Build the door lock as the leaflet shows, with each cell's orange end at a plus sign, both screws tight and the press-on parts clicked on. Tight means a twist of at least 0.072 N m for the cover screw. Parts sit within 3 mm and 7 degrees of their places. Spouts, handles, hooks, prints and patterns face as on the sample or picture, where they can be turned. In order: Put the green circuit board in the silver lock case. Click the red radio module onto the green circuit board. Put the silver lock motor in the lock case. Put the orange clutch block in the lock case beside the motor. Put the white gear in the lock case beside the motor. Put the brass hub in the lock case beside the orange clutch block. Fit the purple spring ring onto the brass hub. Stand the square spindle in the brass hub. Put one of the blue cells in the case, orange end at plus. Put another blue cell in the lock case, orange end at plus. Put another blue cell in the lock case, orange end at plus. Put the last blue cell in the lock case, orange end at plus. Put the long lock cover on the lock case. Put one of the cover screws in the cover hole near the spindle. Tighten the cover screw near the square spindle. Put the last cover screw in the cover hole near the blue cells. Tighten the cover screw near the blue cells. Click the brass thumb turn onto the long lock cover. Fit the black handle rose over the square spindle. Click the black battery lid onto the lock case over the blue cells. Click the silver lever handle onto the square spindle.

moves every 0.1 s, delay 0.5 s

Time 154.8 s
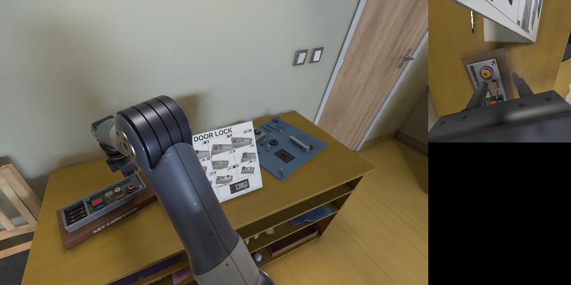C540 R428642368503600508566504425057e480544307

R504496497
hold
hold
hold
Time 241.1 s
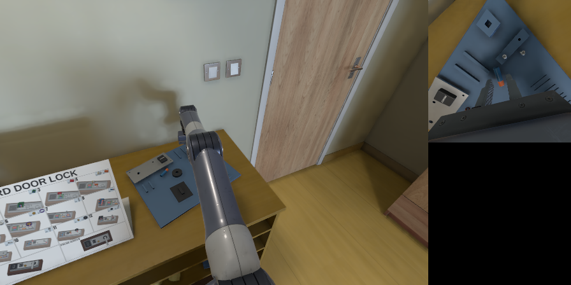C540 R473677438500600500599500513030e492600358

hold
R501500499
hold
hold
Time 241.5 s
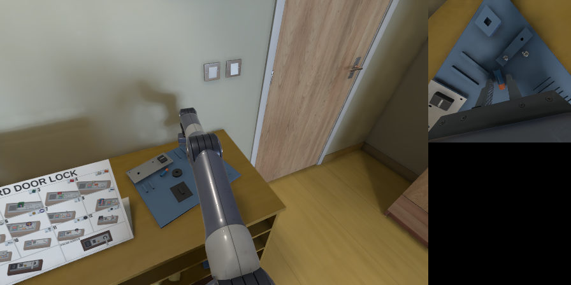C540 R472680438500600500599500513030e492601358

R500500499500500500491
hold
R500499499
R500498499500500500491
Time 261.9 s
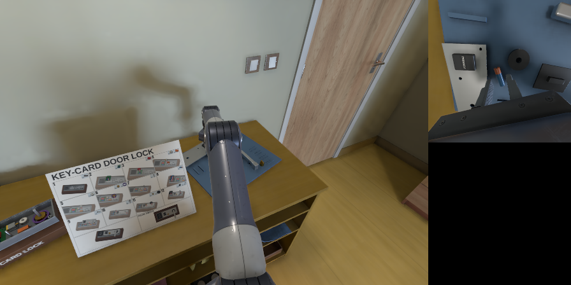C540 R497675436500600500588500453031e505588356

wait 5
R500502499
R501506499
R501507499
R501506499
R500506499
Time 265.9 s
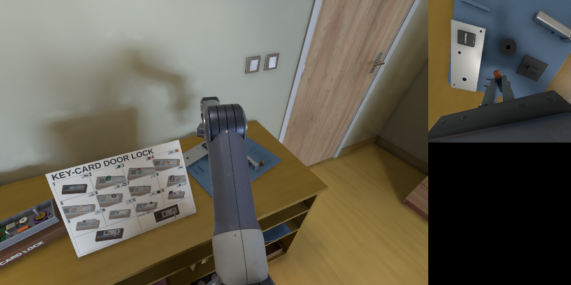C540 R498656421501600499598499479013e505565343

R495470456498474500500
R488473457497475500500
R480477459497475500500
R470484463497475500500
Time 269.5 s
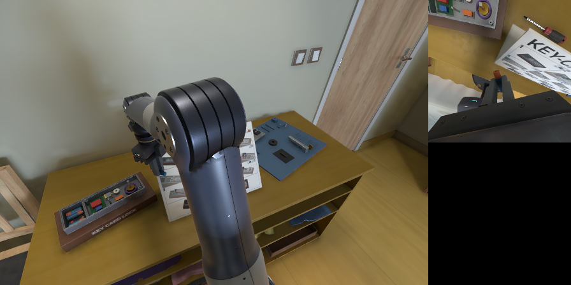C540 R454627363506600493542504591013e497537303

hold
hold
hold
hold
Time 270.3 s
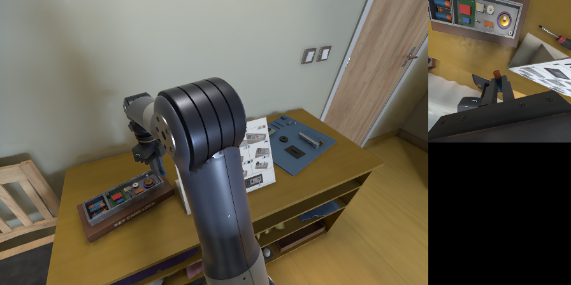C540 R454627363506600493542504591013e494537302

R456520493498479501500
R453521492497476502500
R453521491497474503500
R453522492497473503500
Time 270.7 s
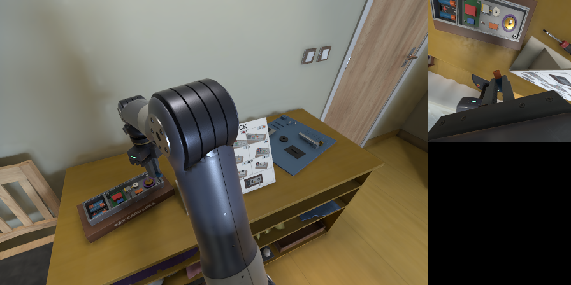C540 R447631362506599492533505594013e490539304

R453522492497473502500
R453522492497473502500
R454523492497475503500
R457524493497477503500
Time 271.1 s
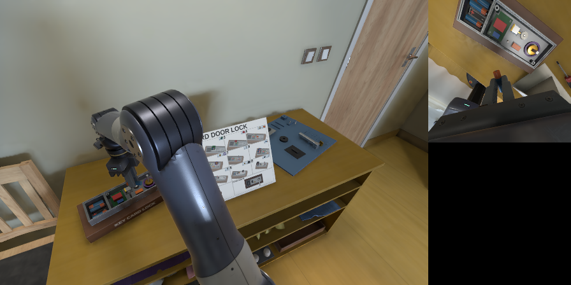C540 R427640359508599490498510599013e477547309

R464526494497481502500
R474527495498487502500
R487522497499493502500
R497515499500497501500
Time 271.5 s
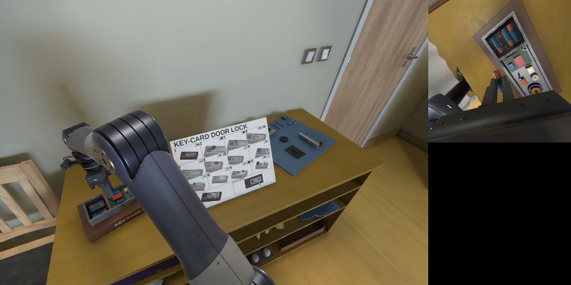C540 R406650356509599489458514590013e461559313

R501508500
hold
hold
hold
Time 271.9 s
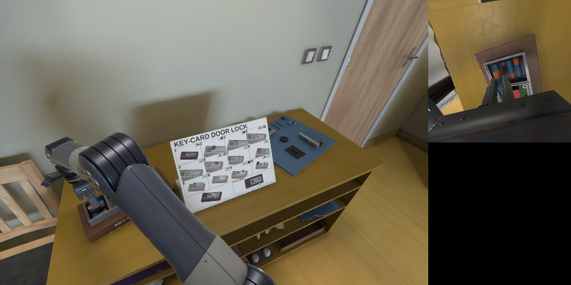C540 R393662354510599488440516578013e452571315

hold
hold
R502499500
R503499501
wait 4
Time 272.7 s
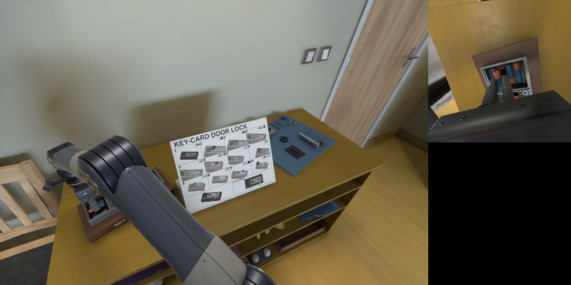C540 R393664354510599488439515578013e451572316

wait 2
R501501499
R501504499
R502506499
R502506499
R501505499
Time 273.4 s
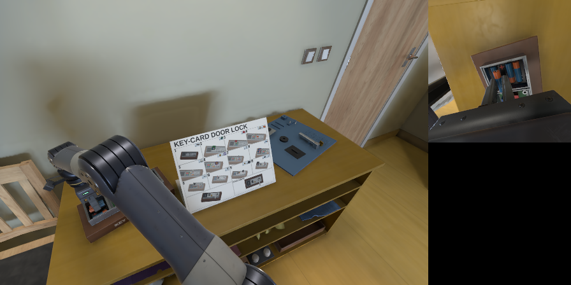C540 R394664354510599488439515578013e451572316

R501505499
R501505499
R501505500
hold
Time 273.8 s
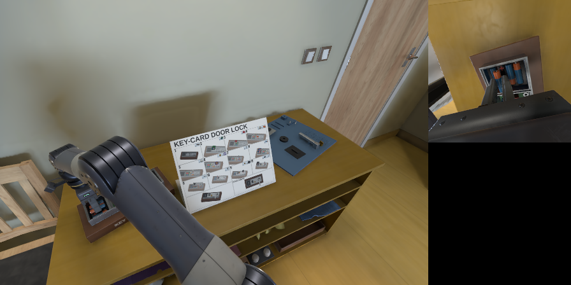C540 R394666354510599488439515578013e451573316

hold
R502501500500501500510
R502501500500501500504
hold
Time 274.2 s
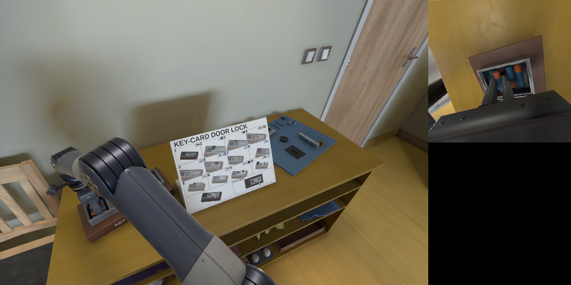C540 R394669354510599488439515578013e450574316

hold
R501501500
hold
hold
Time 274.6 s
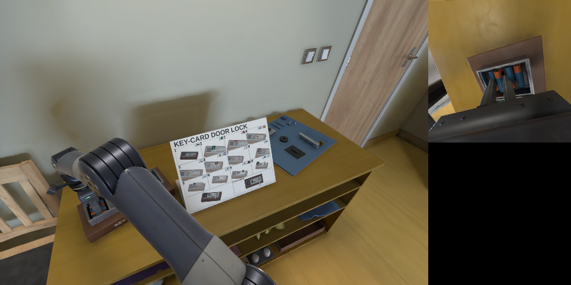C540 R394669354510599487440516578019e450574317

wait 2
R501496500
R501491501501500501500
R499485502505500504500
R498484504508500506500
R497488506508500506500
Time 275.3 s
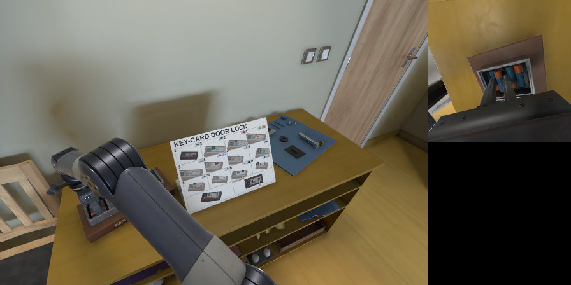C540 R393669354510599488440516578017e450574317

R496494507506500505500
R497497504503500503500
hold
R501499500
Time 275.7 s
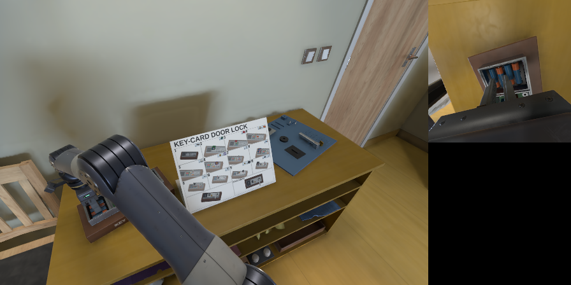C540 R393664355505600494439508579017e453569314

hold
R501499500500500500492
hold
hold
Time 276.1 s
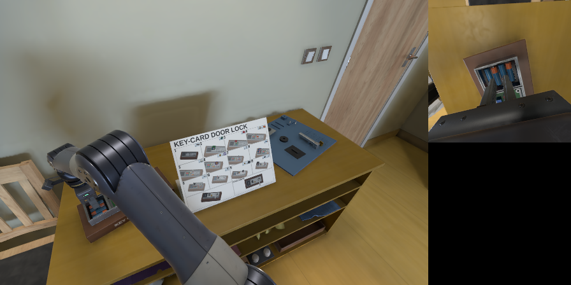C540 R391663357500600500439501579017e454567313

hold
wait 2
R502504499
R502509499
R501511500
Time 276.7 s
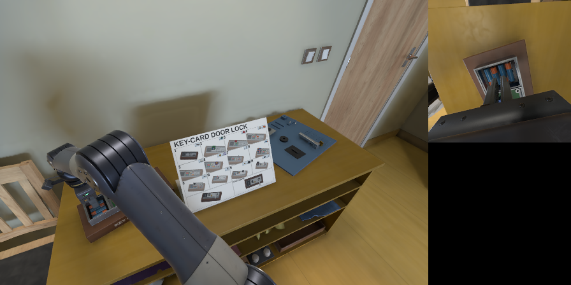C540 R391663357500600500439501579008e454567313

R501511500
R501511500
R501511500
R502511500
R502515499500500500500
R502516499
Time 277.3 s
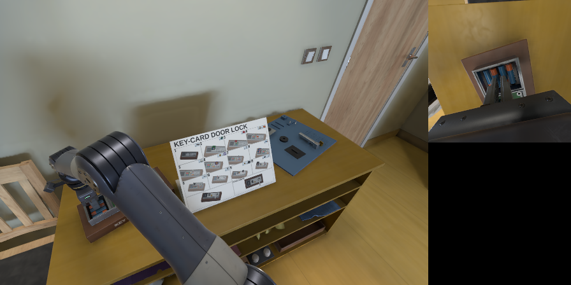C540 R391666357501600500439501579008e453568314

hold
hold
R502513499
R502510499
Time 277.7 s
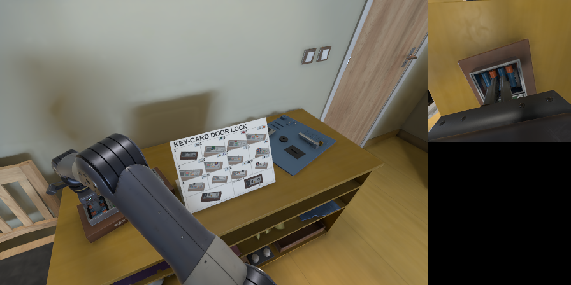C540 R391669357500600500439500579008e451570315

R502506499
R502503499
R502499499
R502496499
R501493500
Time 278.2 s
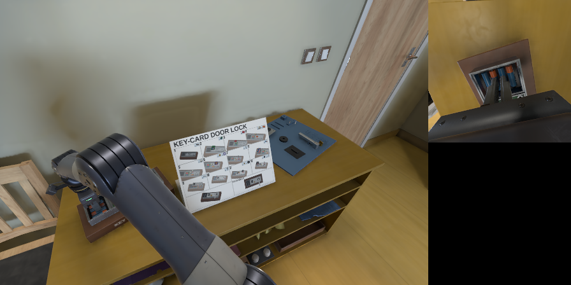C540 R391669357500600500439500579008e452570315

R501491500
hold
hold
hold
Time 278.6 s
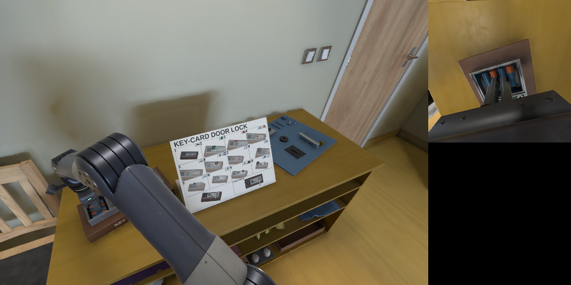C540 R391668357500600500439500579008e452569314

R501499500500500500497
hold
R501499500500500500497
hold
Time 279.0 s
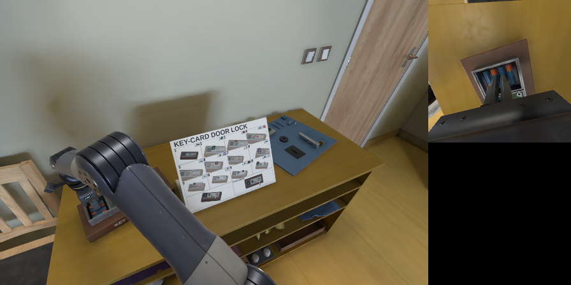C540 R391666357500600500439500579008e453568314

hold
hold
R501499500
R500499502
R499499503
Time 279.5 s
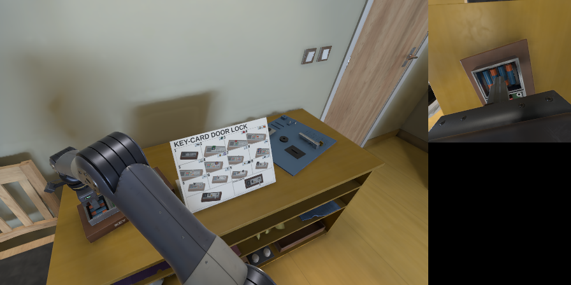C540 R391666357500600500439501579000e453568314

R499499502
R499499502
R499499502
R500499502
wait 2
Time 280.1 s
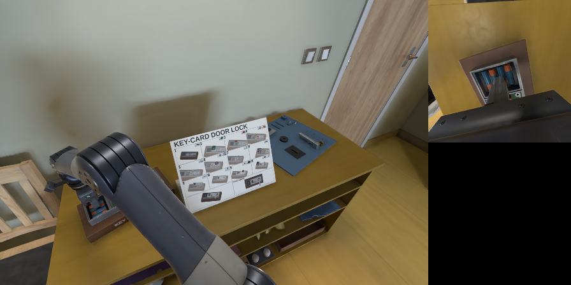C540 R391666358501600500439501579000e452569314

hold
R501503499
R501506499
R501508500
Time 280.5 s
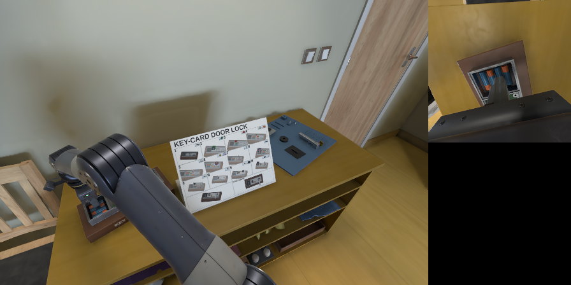C540 R390666359500600500439501579000e452570315

R501507500
R501507500
R502510500
R501513500
R501516499500500500500
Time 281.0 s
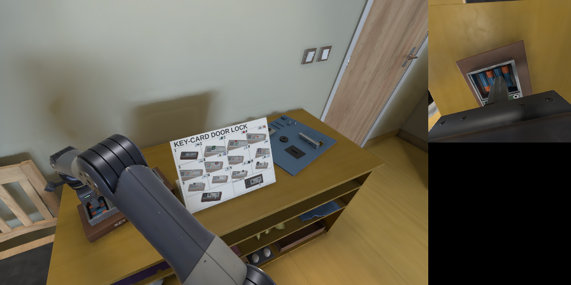C540 R390668359501600500439501579000e451571315

R501517499
hold
hold
R502511500
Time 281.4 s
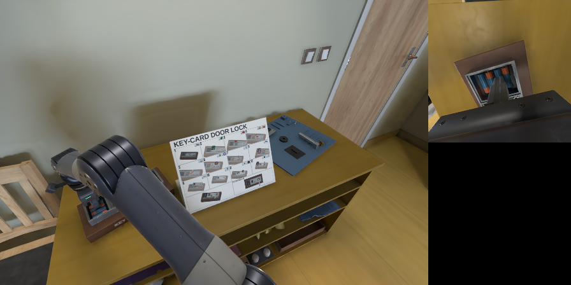C540 R389669359500600500439500579000e451572316

R502506500
R502500500
R502495499
R504492496
R506491493
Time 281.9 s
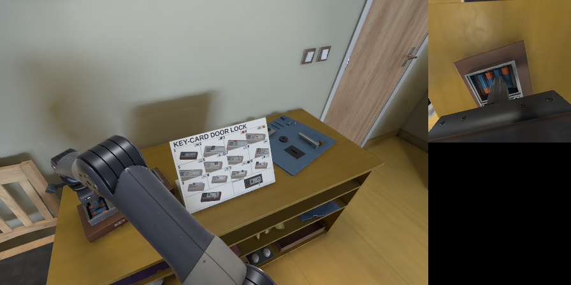C540 R389669359500600501439499579000e450571316

R508495492
R507498492
R505499494
hold
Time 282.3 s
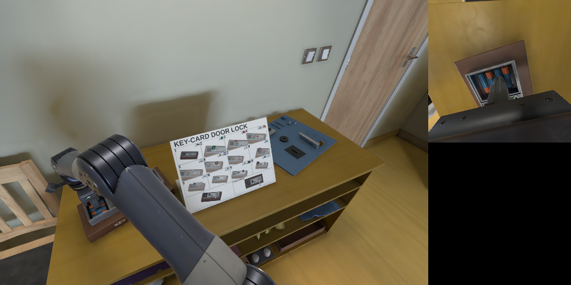C540 R390668358500600500439500579000e452570315

hold
hold
R501503500
R501506500
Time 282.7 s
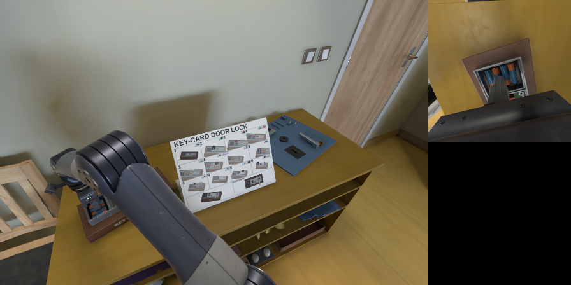C540 R392666356500600500439500579000e453567313

R501507500
R501507500
R501508500
R502510500
R502514499
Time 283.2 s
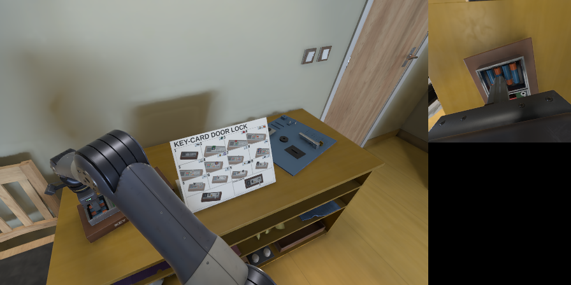C540 R393667355500600500439500579000e454567313

R502516499
R502517499
hold
hold
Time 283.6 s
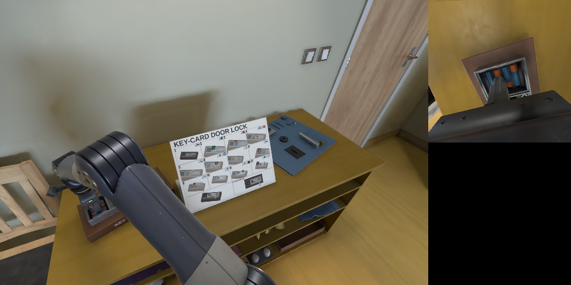C540 R392669355500600500439500579000e452568314

R502511499
R502504500
R503491500499502499500
R507477500500507500500
R518466503501518501500
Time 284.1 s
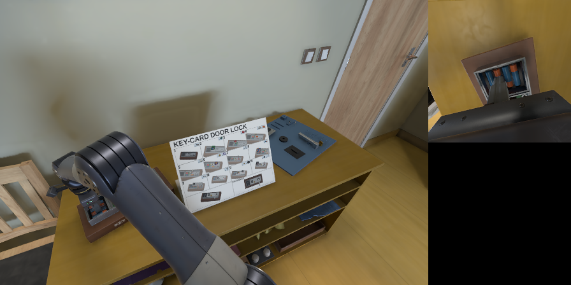C540 R392669356499600501439499579000e452568314

R532465505501528501500
R539470507500533501500
R540476506500534501500
R538481506500534500500
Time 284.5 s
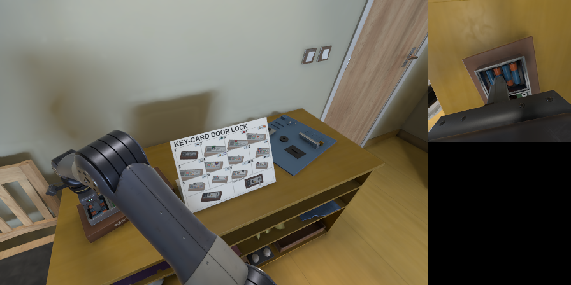C540 R394664355500600500443500582000e455565312

R537484506500534500500
R537485506500535501500
R536485506500535501500
R535485506500535501500
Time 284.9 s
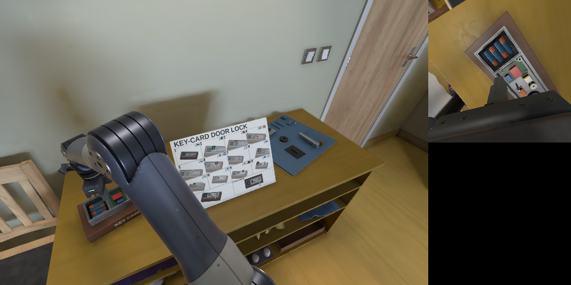C540 R406653357499600501480499598000e464555310

R535485506500535501500
R535485506500535501500
R535485506500534501500
R537485506499535501500
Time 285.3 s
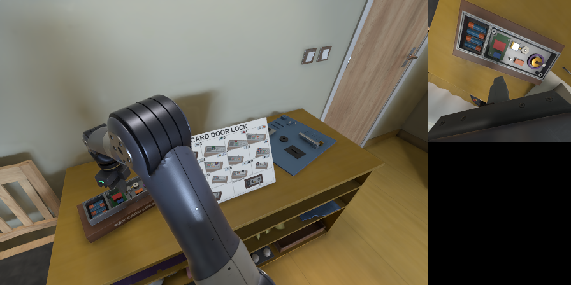C540 R424645360498600502538499593000e478545307

R538484506499535501500
R541483507500534501500
R543482507500533502500
R540483506499528502500
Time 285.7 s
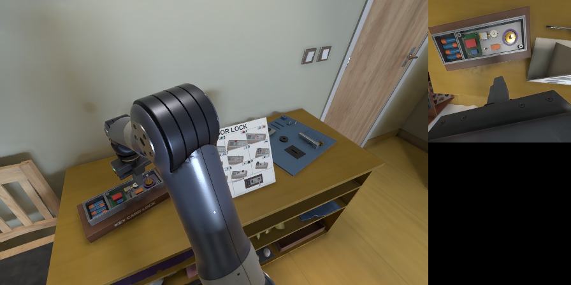C540 R439638363497600503580500560000e488539303

R534486506499522501500
R519492503500512500500
hold
R501500500
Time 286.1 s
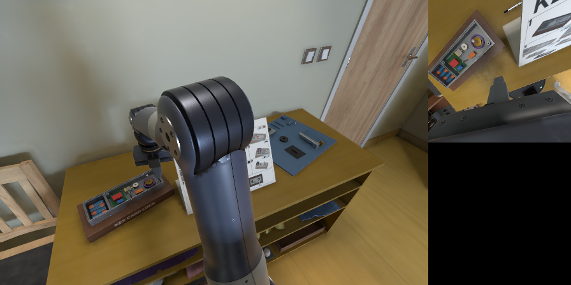C540 R457631365496600504599504512000e498535298

hold
hold
hold
R499500500
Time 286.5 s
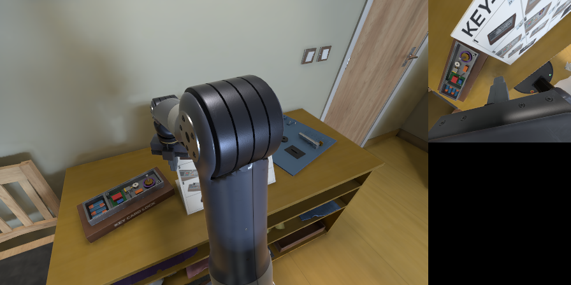C540 R466627367495600505599505491000e503534295

hold
hold
hold
B500498500
B499493500
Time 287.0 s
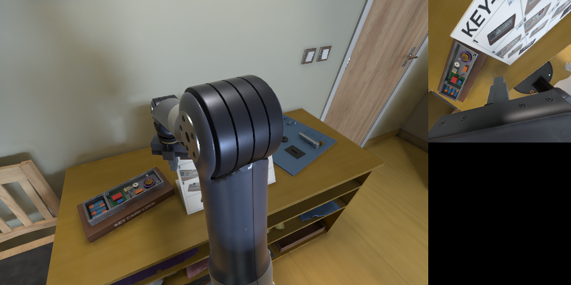C540 R466627367496600505600505492000e502534295

R501500500 B497484500
B496476500
B495468500
B493461500
B492454500
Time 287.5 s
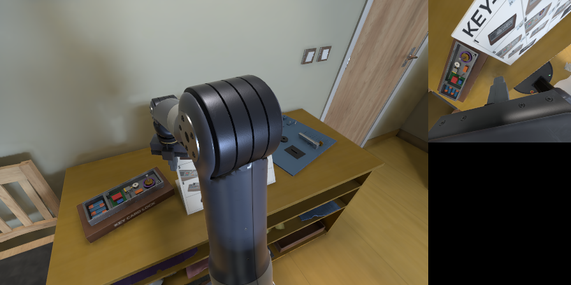C540 R466627367496600505600505492000e502534295

B491448500
B491443500
B490439500
B489436500
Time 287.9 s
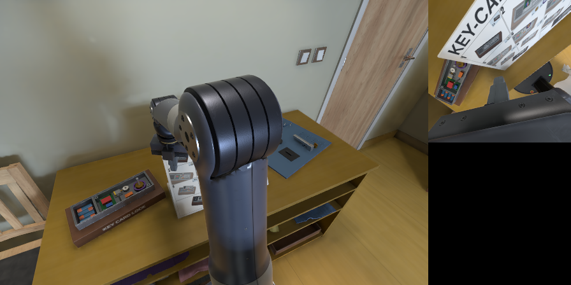C540 R466627367496600505600504492000e503534295

B488433501
B488431501
B488430500
B489431500
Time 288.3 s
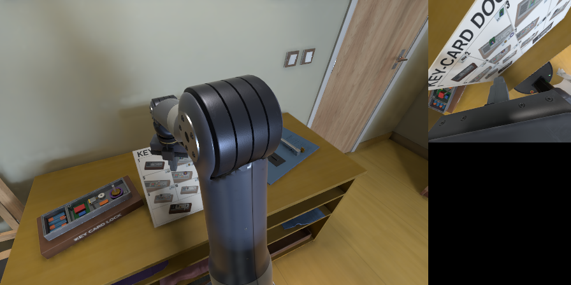C540 R466627367496600505600505492000e502534295

B489433500
B489437500
B489439500
B490443500
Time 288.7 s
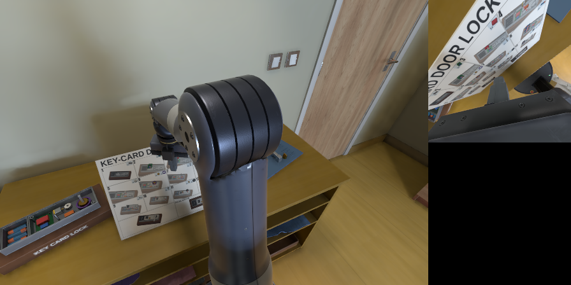C540 R466627367496600505600505492000e502534295

B492447500
B493453500
B493461500
B494468500
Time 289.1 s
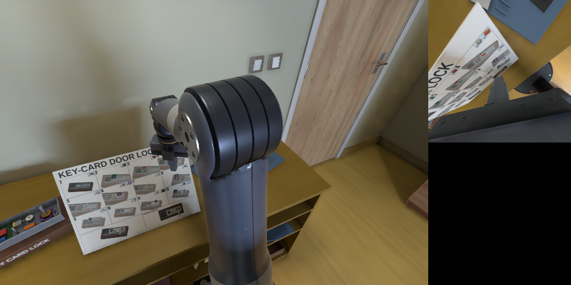C540 R466627367496600505600505492000e502534295

B496476500
B498484500
B499492500
hold
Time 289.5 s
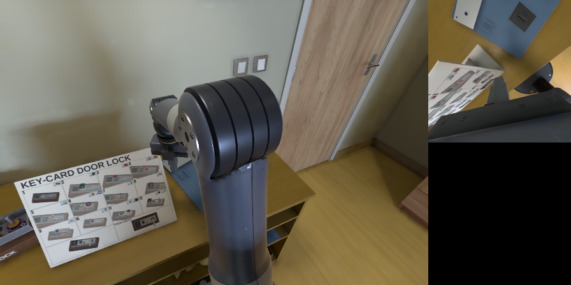C540 R466628367496600505600505492000e500534294

hold
hold
hold
R501500501500501500540
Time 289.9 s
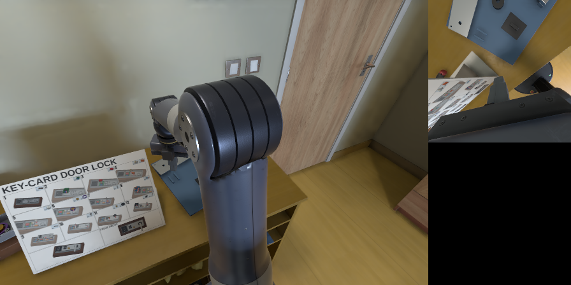C540 R466627367496600505600505492000e502534295

R500503508500504500540
R500506517500509501540
R499510529500517501539
R498514538499525502500
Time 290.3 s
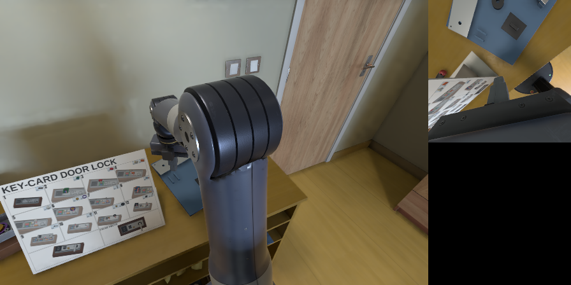C540 R466627367496600505600505492000e502534295

R498517542499530502500
R499517544499533502500
R498516543499535503500
R498515540500535503500
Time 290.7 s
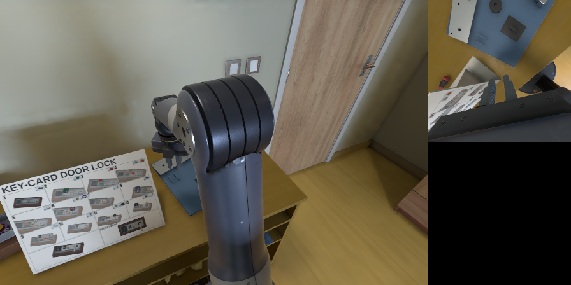C540 R466630375496600505597505477029e500536302

R498514538500535502500
R498513537499535503500
R499513537499535503500
R499513537499535503500
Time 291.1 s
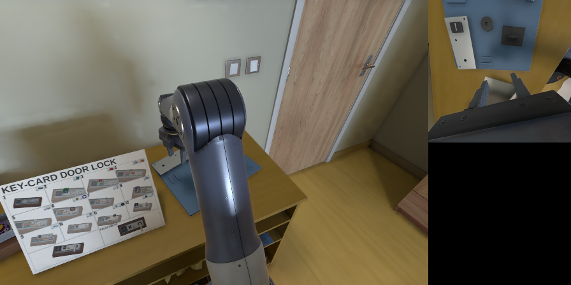C540 R465638393495600505575507434050e496545318

R498514538499535503500
R498515538499535503500
R498516537499534503500
R499519538499535503500
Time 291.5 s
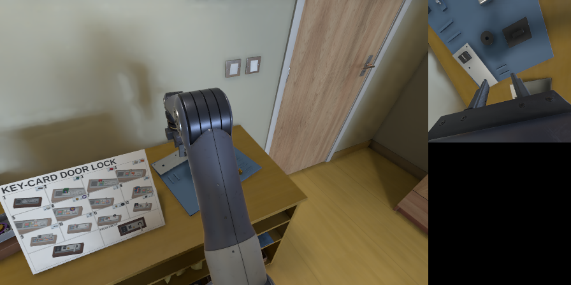C540 R464643408494600506537508407050e494552328

R499525538499535503500
R498531536499534504500
R498533526499528503500
R500533516499521502500
